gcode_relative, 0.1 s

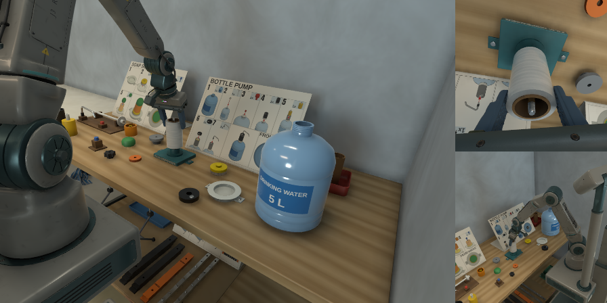R 544 148 129, 32 9 -94, -30 96 0, 57. Base. Camera -71 -474 429, 76 49 -42, 56 -83 5

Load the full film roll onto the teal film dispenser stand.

G91 G1 X-0.2 Y0.4 Z-6.1 A0.0 B0.0 C0.0 S51.7
